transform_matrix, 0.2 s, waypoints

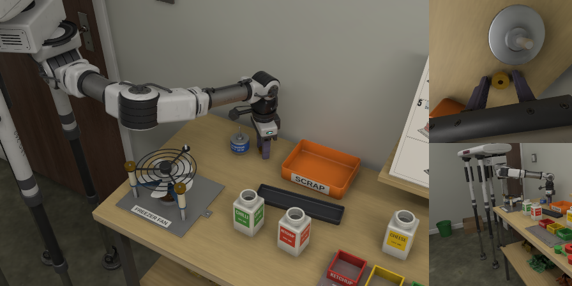R 800 13 12, 0 -1 -100, -37 93 -1, 43. Base. Camera 883 -1124 998, -15 75 -64, 99 16 -5
matrix: -0.931 -0.366 0.000 0.800 -0.366 0.931 -0.006 0.013 0.002 -0.006 -1.000 0.012; gripper: 0.043
base: 0.000 0.000 0.000

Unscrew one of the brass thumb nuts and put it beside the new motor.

matrix: -0.933 -0.359 0.000 0.799 -0.359 0.933 -0.006 0.013 0.002 -0.006 -1.000 0.018
